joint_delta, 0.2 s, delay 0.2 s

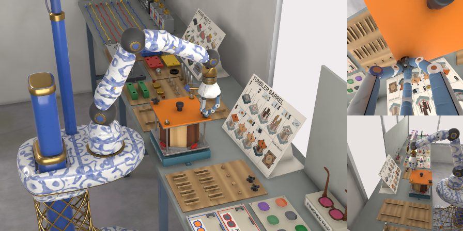R joints 25 17 21 101 -7 63 -38, 493 -58 220, 0 0 -100, 80 60 0, 11, tips 0 -12 144, 22 3 147, 3 6 143. Torso joints 540. Base. Camera -224 -1748 1349, 27 80 -53, 95 -32 0

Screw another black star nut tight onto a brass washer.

R468487456512517494742498t501514492i461496479m511482486 B500500500
